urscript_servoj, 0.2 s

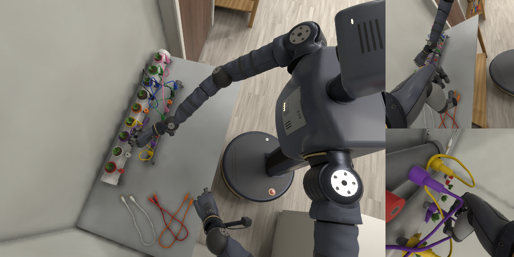R joints 49 5 -73 45 -69 -22 42, 763 -15 141, 95 -27 -17, 27 96 0, 1, tips 17 32 107, 19 52 108, 6 44 74, -10 40 66, -21 39 59. L joints 92 85 -113 123 105 -43 -46, 378 279 221, 0 0 -100, -35 94 0, 10, tips 18 -29 107, 18 -65 108, 6 -43 74, -10 -41 66, -21 -39 60. Torso joints 780. Base. Camera 396 277 1106, 6 -33 -94, -100 -3 -5
servoj([0.8591, 0.0934, -1.2775, 0.7807, -1.2092, -0.3823, 0.7364]) # right
rq_move(252) # right
set_thumb([0.017, 0.032, 0.107]) # right
set_index([0.019, 0.052, 0.108]) # right
set_middle([0.006, 0.044, 0.074]) # right
set_ring([-0.010, 0.040, 0.066]) # right
set_little([-0.021, 0.039, 0.059]) # right
servoj([1.6038, 1.4878, -1.9733, 2.1416, 1.8362, -0.7429, -0.7974]) # left
rq_move(227) # left
set_thumb([0.018, -0.029, 0.107]) # left
set_index([0.018, -0.065, 0.108]) # left
set_middle([0.006, -0.043, 0.074]) # left
set_ring([-0.010, -0.041, 0.066]) # left
set_little([-0.021, -0.039, 0.060]) # left
set_torso([0.780])
set_base([0.000, 0.000, 0.0000])

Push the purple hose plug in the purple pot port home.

servoj([0.8591, 0.0936, -1.2778, 0.7800, -1.2103, -0.3822, 0.7377]) # right
rq_move(255) # right
set_thumb([0.018, 0.043, 0.101]) # right
set_index([0.021, 0.043, 0.102]) # right
set_middle([0.006, 0.044, 0.071]) # right
set_ring([-0.010, 0.040, 0.063]) # right
set_little([-0.021, 0.039, 0.056]) # right
rq_move(228) # left
set_middle([0.006, -0.044, 0.073]) # left
set_little([-0.021, -0.040, 0.059]) # left
